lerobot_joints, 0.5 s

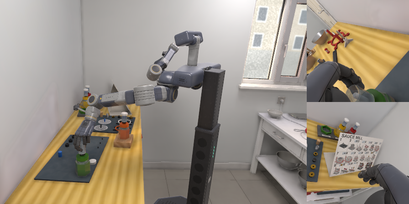R joints -36 103 47 110 -80 -115 -67, 415 -266 401, 0 0 -100, 100 0 0, 96, tips 15 -12 123, 21 106 124, 4 106 125, -13 107 122, -28 104 102. L joints 93 99 -107 90 62 -82 108, 319 628 158, 1 1 -100, 25 -97 -1, 25, tips 14 -26 124, 24 -66 125, 6 -66 124, -10 -43 56, -22 -42 51. Torso joints 639. Base. Camera -497 1353 739, 48 -83 -30, -85 -52 6
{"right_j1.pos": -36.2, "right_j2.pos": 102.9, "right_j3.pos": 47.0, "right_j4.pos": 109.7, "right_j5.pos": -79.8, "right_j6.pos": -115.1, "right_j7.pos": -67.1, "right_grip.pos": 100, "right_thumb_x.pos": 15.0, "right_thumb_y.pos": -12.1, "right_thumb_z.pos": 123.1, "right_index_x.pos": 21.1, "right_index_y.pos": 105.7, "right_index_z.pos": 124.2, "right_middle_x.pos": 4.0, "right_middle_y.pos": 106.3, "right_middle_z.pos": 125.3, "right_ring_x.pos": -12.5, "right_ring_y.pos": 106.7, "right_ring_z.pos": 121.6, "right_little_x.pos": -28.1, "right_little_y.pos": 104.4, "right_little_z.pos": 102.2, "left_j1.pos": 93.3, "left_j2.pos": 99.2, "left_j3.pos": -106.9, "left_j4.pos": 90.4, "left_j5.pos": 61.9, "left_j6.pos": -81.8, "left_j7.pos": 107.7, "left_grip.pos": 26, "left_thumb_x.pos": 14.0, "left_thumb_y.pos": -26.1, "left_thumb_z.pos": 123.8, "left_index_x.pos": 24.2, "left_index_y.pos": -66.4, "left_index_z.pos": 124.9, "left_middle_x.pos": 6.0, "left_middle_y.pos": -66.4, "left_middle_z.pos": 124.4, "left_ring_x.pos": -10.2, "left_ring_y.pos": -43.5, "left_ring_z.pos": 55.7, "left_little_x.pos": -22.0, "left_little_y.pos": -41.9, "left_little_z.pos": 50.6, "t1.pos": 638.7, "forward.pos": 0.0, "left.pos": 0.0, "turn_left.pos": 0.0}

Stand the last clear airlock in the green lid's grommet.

{"right_j1.pos": -36.0, "right_j2.pos": 103.2, "right_j3.pos": 47.0, "right_j4.pos": 109.6, "right_j5.pos": -79.9, "right_j6.pos": -115.2, "right_j7.pos": -67.4, "right_grip.pos": 100, "right_thumb_x.pos": 14.9, "right_thumb_y.pos": -12.0, "right_thumb_z.pos": 123.1, "right_index_x.pos": 21.1, "right_index_y.pos": 105.6, "right_index_z.pos": 124.3, "right_middle_x.pos": 3.9, "right_middle_y.pos": 106.3, "right_middle_z.pos": 125.3, "right_ring_x.pos": -12.6, "right_ring_y.pos": 106.7, "right_ring_z.pos": 121.6, "right_little_x.pos": -28.2, "right_little_y.pos": 104.3, "right_little_z.pos": 102.2, "left_j1.pos": 93.7, "left_j2.pos": 100.8, "left_j3.pos": -105.9, "left_j4.pos": 90.9, "left_j5.pos": 63.8, "left_j6.pos": -82.5, "left_j7.pos": 106.8, "left_grip.pos": 37, "left_thumb_x.pos": 13.7, "left_thumb_y.pos": -20.5, "left_thumb_z.pos": 124.2, "left_index_x.pos": 24.3, "left_index_y.pos": -72.0, "left_index_z.pos": 125.0, "left_middle_x.pos": 6.0, "left_middle_y.pos": -72.1, "left_middle_z.pos": 124.6, "left_ring_x.pos": -10.3, "left_ring_y.pos": -43.7, "left_ring_z.pos": 55.5, "left_little_x.pos": -21.6, "left_little_y.pos": -41.9, "left_little_z.pos": 50.5, "t1.pos": 637.9, "forward.pos": 0.0, "left.pos": -0.1, "turn_left.pos": 0.0}
